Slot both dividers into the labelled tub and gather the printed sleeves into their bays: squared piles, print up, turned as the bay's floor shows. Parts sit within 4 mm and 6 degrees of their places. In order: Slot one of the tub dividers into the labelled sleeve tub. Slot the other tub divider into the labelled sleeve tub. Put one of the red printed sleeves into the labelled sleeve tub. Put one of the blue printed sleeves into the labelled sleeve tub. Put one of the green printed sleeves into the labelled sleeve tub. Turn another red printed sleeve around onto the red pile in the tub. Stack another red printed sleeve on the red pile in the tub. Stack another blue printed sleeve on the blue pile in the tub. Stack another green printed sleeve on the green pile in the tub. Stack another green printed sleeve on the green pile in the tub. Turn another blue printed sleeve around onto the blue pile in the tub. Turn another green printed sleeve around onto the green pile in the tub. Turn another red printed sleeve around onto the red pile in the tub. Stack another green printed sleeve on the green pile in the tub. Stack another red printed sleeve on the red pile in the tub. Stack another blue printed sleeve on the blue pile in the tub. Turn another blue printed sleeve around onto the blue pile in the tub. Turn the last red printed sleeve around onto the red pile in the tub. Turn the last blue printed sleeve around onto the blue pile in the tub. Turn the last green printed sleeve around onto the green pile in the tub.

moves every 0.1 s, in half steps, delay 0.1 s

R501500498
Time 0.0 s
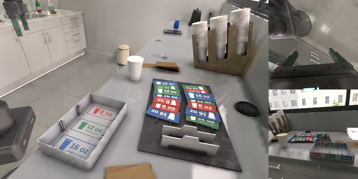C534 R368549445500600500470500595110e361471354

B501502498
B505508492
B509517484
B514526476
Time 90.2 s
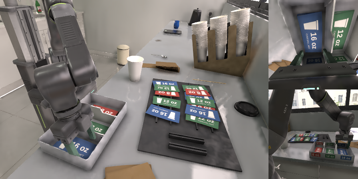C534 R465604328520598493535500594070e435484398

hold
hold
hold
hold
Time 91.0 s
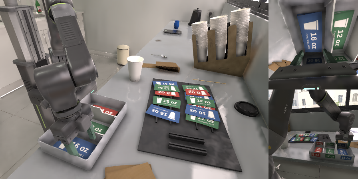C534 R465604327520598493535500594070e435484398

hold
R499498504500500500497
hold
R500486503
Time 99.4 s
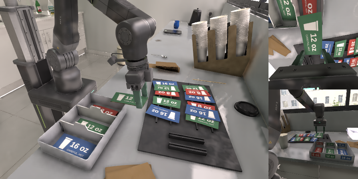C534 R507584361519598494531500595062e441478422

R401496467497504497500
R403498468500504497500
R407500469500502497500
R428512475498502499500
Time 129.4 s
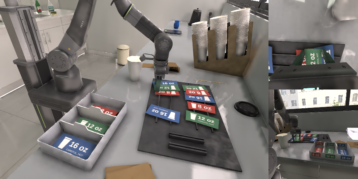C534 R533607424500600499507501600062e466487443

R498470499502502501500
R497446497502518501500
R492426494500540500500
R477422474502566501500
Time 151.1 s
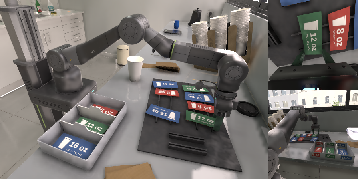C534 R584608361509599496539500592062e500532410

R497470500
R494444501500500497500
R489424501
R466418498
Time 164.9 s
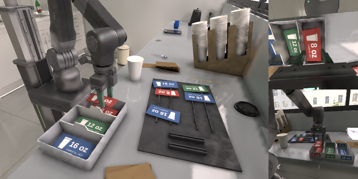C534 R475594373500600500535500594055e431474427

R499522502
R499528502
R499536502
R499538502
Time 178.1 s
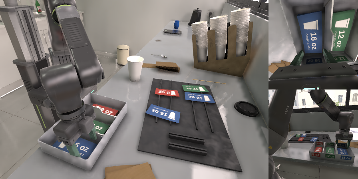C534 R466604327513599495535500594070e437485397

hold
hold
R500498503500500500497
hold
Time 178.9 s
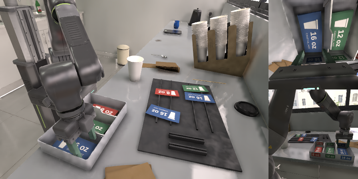C534 R466603327514599495535500594064e436484398

R509424508
R533434519500500503500
R559454535502502504503
R580480544502502504500
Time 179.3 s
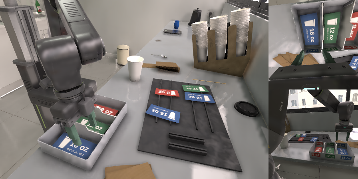C534 R469587329513599495536500593064e433480406

R589502548502500504500
R594508549502500504500
R592506551502502504504
R591506553502502504500
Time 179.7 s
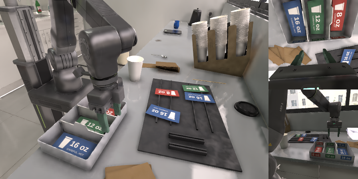C534 R488586339509599496536500593067e441481410

R592506551502502504500
R592508551502500504500
R591508550502500504500
R591506550
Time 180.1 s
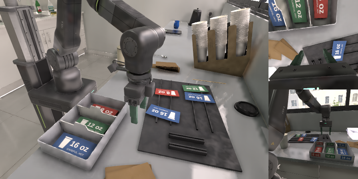C534 R506587348506600497538500593069e452485412

R591506550503502503504
R591506550503502503500
R589510548502500504505
R581520547502500504500
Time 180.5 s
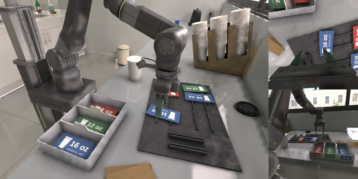C534 R530589360502600499539500592069e464490415

R568534539
R547548525
R524554514
R508548506
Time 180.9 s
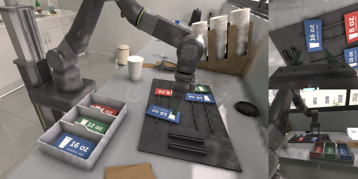C534 R545597369500600500539500592074e475498416

R500534503
R499516502
hold
hold
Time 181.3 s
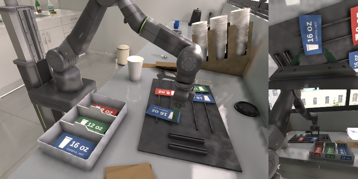C534 R546605369500600500539500592074e478501415

hold
hold
hold
R498498499
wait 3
R497508503
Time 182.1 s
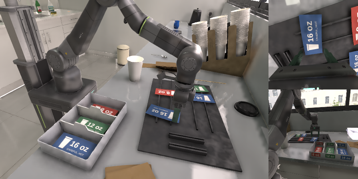C534 R546605369500600500539500592074e479501415

R496516505
R497516503
R499510502500500500497
hold
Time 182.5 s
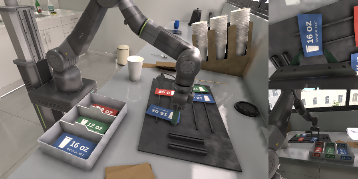C534 R546608370500600500539500592074e479502415

hold
R499500502500500500497
hold
R499500502500500500497
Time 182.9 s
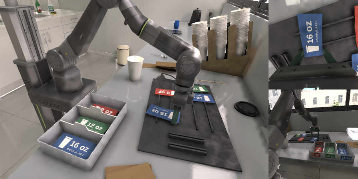C534 R546608369500600500539500592069e480502415

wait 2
R499498502
R499488502
R499470502500502500500
R499442502501516498500
R497420500500532497500
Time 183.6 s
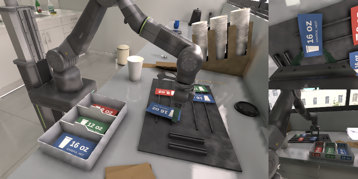C534 R546604370500600500541500591069e479501415

R488404498500552497500
R478402495500570497500
R451416484500576497500
R423440477500576497500
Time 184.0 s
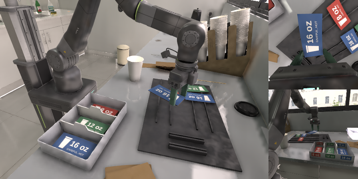C534 R543584369502600499576499566069e471494418

R406468471498578496500
R400488468498578496500
R397496469497576497500
R397496469497576497500
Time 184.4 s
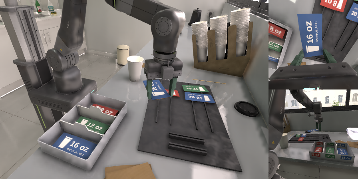C534 R522578362504600496599497512069e456484419

R397496469496576499500
R397496469497576500500
R397496469497578500500
R395496467497578500500
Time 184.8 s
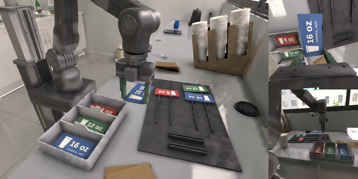C534 R502577355502600493592495462069e443479420

R397496469496576502500
R397496469496576502500
R397496469496576502500
R397496469496578502500
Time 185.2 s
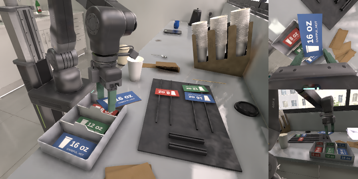C534 R477576347496599491549494413069e434476421

R400496468496578505500
R400498468498576506500
R403500471499572504500
R412504473497566503500
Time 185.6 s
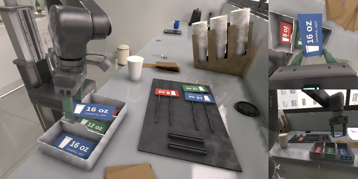C534 R457576340489599493500493400069e428475419

R435516482497546503500
R462532490499522502500
R484542497499506502500
R494546501
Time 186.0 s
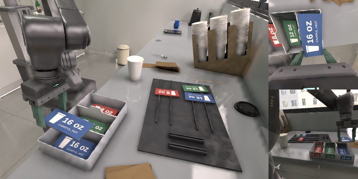C534 R442581335486599496465492407069e426476414

R502546501
R502546501500500500500
R500542503
R500534503
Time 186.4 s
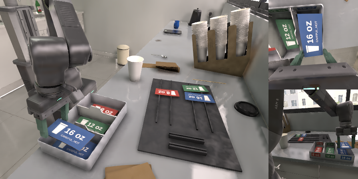C534 R442592335485599496465491407069e429478409

R500518503
hold
hold
hold
hold
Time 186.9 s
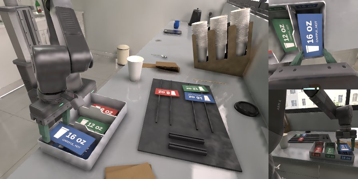C534 R442595335486599496465491407069e430479407

hold
R500498503
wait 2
R500502503
R502506504
R502510504500500503500
R502508504
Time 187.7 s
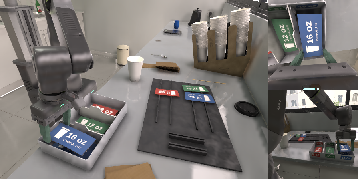C534 R442596336485599496465491407069e430480406

R502504507500500500500
R501502508503500497500
R501506506507500498500
R500510503508500496500
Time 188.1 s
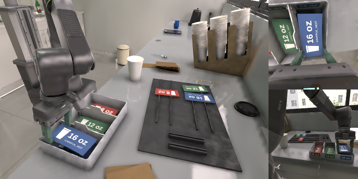C534 R443598336485599498465493407069e431480406

R500510500507500498500
R499508502504500498500
R499508502504500498500
R499510502
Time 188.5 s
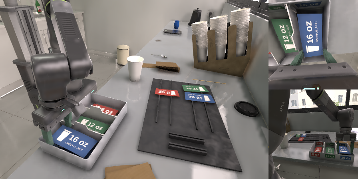C534 R443600336487599503465498406069e432481403

R499510502503500500500
R499508502
R500508500
R499508502
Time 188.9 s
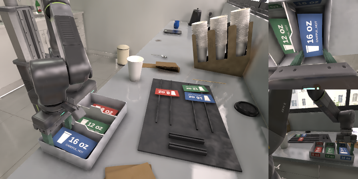C534 R443602336487599505465500406069e432483400

R499510502498500499505
R500506503498500499503
R500502503500500500500
hold
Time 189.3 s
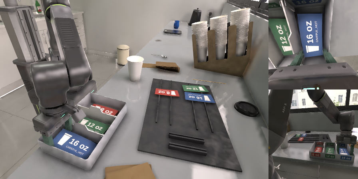C534 R443604336488599504465500406070e433483400

hold
hold
hold
hold
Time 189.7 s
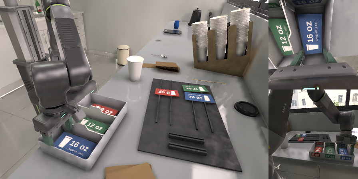C534 R443604336488599504465500406070e433483399

R499500502500500500497
hold
R500494503500500500497
R500478503
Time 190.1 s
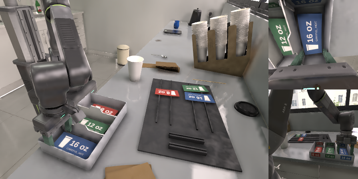C534 R443604336488599504465500406064e433483399

R500458503
R499436502
R505426507500492500500
R525432523501464498500
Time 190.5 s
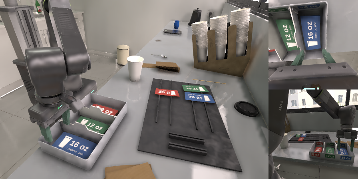C534 R443594336488599504465500406064e430481404

R550448540500436497500
R569474555500422497500
R581494562500420497500
R586504566500420497500
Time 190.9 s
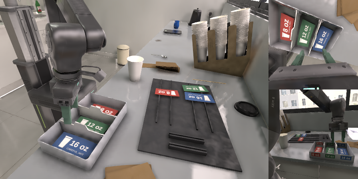C534 R455585345489599498514500401064e429476416

R586506566503420497500
R586506566503420497500
R586506566503420497500
R586504566503420497500
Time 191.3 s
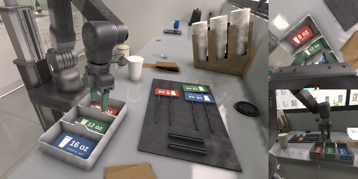C534 R471586358492600494562500422064e432475423

R584506565504420498497
R586506566504420498500
R586506566504420498500
R586506566504420498500
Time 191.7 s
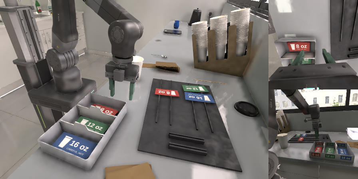C534 R493587374498600493598501480063e437475428

R584506565504420498500
R585504563506420499500
R585504563504420501500
R586506566504420501500
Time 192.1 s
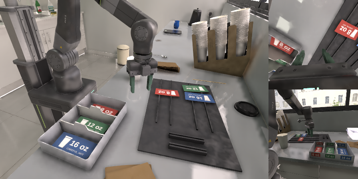C534 R512589388501600496591500540061e445477431

R584506568504420501500
R584504565502420501500
R581506562502420501500
R576516558502422501500
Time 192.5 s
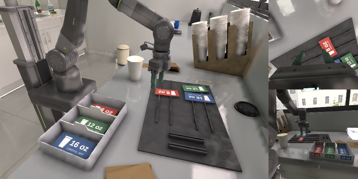C534 R531590403501600499551501586061e456482434

R568530552502432501500
R547546538502460501500
R527554521500486500500
R511550509
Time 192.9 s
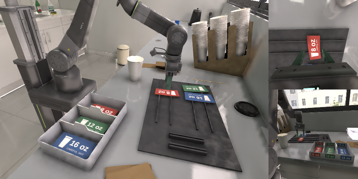C534 R544598413499600500513500599061e469489437

R502538504
R497520500
hold
hold
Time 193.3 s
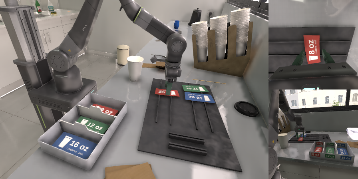C534 R545605414500600499513501599061e474492438

hold
hold
hold
R497500497
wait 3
